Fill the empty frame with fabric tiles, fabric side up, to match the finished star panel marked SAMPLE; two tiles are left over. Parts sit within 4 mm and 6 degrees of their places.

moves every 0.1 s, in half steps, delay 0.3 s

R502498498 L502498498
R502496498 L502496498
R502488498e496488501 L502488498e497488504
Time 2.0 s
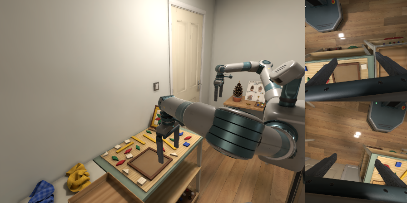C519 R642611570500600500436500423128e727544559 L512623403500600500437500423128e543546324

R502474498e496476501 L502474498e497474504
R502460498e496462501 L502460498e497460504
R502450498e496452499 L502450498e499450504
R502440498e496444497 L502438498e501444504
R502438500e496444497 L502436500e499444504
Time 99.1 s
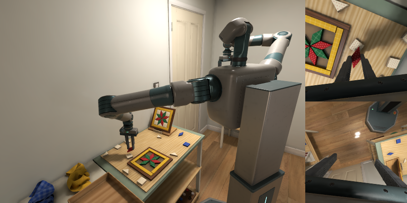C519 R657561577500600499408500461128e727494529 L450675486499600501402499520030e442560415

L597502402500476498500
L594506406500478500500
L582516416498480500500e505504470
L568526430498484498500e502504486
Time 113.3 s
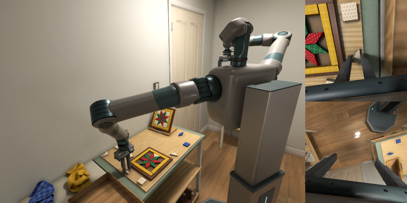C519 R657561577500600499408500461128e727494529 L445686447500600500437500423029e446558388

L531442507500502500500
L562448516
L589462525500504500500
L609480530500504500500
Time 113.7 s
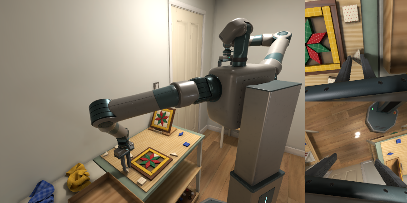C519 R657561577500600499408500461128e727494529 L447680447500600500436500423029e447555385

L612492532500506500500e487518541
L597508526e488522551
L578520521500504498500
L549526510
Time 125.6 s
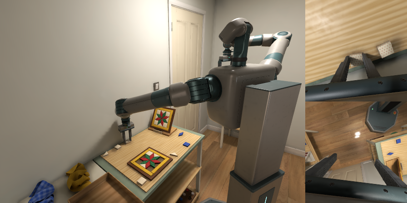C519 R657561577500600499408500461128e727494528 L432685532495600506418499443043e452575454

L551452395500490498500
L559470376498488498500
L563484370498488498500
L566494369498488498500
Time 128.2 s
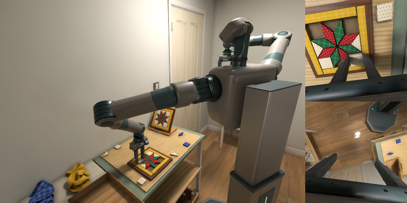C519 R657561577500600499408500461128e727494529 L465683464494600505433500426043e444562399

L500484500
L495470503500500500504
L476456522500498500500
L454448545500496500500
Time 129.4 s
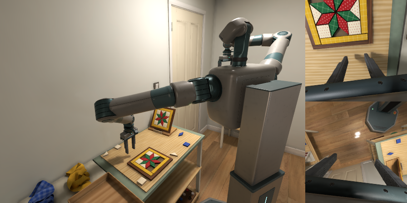C519 R657561577500600499408500461128e727494529 L445674484494600506437500423055e443561407

L406508590502494502500
L411518585502494502500
L423530575502494502500
L440540557e522538587
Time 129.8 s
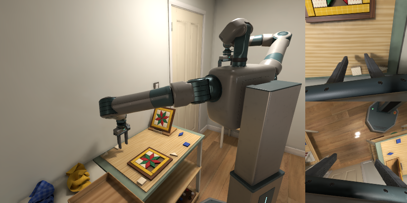C519 R657561577500600500408500461128e727494529 L428674500493600506439501420055e442563421

L461540538501496504500e520532566
L480532521e515524545
L492520509
L498508500502500502500
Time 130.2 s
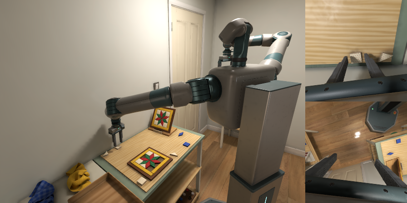C519 R657561577500600499408500461128e727495528 L416679513493600506442501419055e445569437

hold
hold
hold
L504510499498500498500
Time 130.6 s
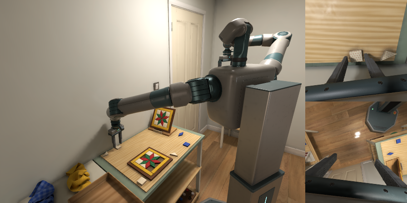C519 R657561577500600499408500461128e727494528 L414683514492599507443501418055e447572442

L505520497497500495500
L505522497
L503516496
hold
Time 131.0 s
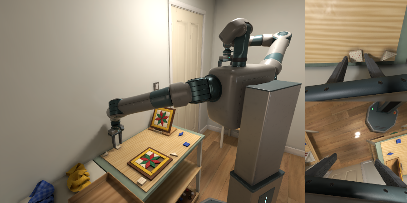C519 R657561577500600499408500461128e727494528 L414684514492600506442501418055e447572442

hold
hold
L502498500500500500460
L502498500500500500460
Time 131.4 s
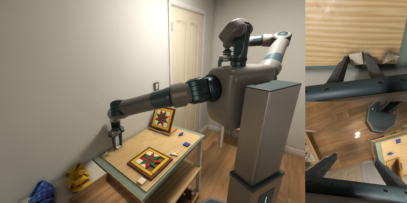C519 R657561577500600499408500461128e727494528 L414687514494600505442501418055e448575444

L502498500500500500490
L500496498500500500490
L500490498500500500490
L500474498
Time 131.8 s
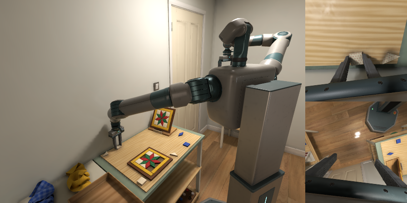C519 R657561577500600499408500461128e727494528 L415687514494600505443501418043e448575444

L513456492
L534438479500502500500
L563434462
L591438450500504500500e478450425
L613454439498504498500e483460428
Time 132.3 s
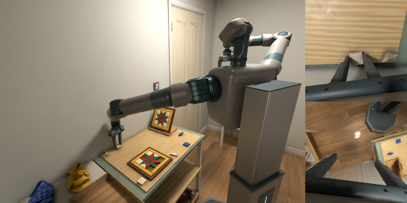C519 R657561577500600499408500461128e727494528 L416682514494600505442501418043e446571440

L624470435498506498500e488470433
L628484434e493484440
L629494430498506498500e496492449
L629498430e497494453
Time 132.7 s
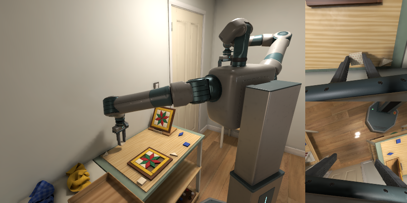C519 R657561577500600499408500461128e727494528 L428673507493600506441500419043e443564429

L629498430500504498500
L629500430500504498500
L629500430498506498500
L629500430498506498500
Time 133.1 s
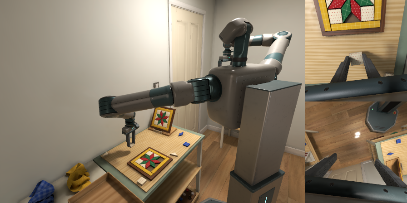C519 R657561577500600499408500461128e727494529 L449671496493600505439500421043e442562419

L629500432
L627506431500504498500
L626512433500504500500e503530517
L620522436500506500500e506538527
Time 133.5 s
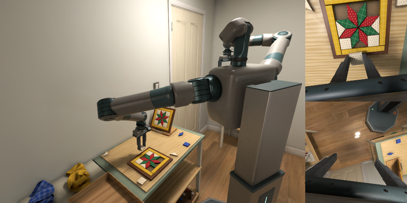C519 R657561577500600499408500461128e727494529 L471671484494600506436500423043e443563414

L604532444e507546532
L578538458e509546530
L547538473500502498500
L523528485
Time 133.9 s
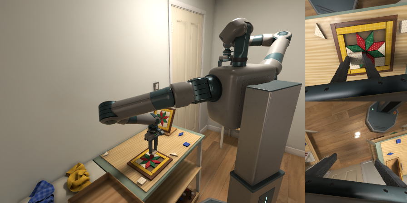C519 R657561577500600499408500461128e727494529 L492674473494600506434500425043e443568415

L509516493
hold
hold
hold
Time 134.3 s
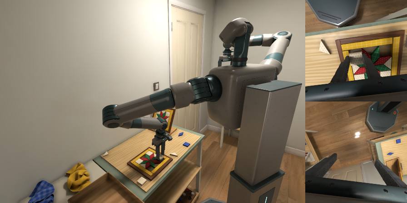C519 R657561577500600499408500461128e727494529 L502680467494600506433500426043e445575419

L503500496
L505500495
L505502495
L503506496
L502510498
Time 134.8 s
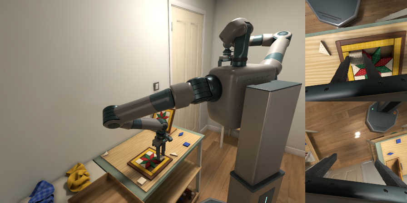C519 R657561577500600499408500461128e727494529 L503681467495600506433501426043e445575419

L500514498
L500512498
L500508498500500500510
L500502498500500500508
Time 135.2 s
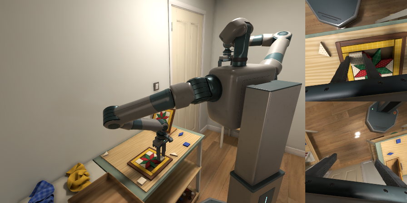C519 R657561577500600499408500461128e727494529 L503682467495600506433501426043e445576419

hold
hold
L500496498
L501484496
